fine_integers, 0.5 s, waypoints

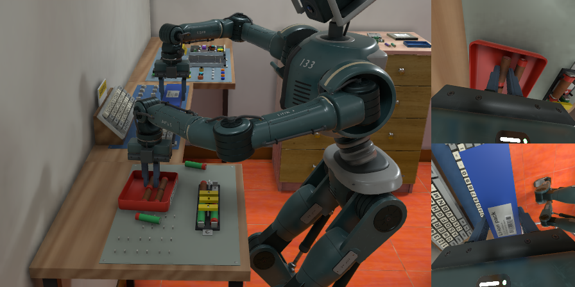R 428 -352 131, 0 0 -100, -98 18 0, 58. L 527 30 21, 0 1 -100, -96 27 0, 16. Base. Camera 581 1320 711, -16 -90 -41, -99 17 1
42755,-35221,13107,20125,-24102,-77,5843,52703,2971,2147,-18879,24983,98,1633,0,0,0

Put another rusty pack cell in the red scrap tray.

42749,-35219,13121,20125,-24103,-77,4875,52701,2971,2131,-18879,24979,93,3166,-12,-2,0
